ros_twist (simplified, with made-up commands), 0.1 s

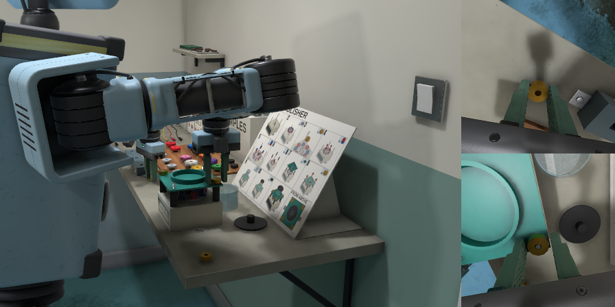R 416 -29 127, 0 0 -100, 96 -27 0, 31. L 439 372 16, 1 0 -100, 0 100 0, 23. Base. Camera -271 -1024 529, 57 78 -27, 81 -59 1

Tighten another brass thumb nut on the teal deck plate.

right_twist: {linear: {x: 0.000, y: 0.000, z: 0.000}, angular: {x: 0.00, y: 0.00, z: -1.93}}
right_gripper: {position: 0.017}
left_twist: {linear: {x: 0.000, y: 0.000, z: 0.000}, angular: {x: 0.00, y: 0.00, z: 0.00}}
left_gripper: {position: 0.017}
cmd_vel: {linear: {x: 0.000, y: 0.000}, angular: {z: 0.00}}
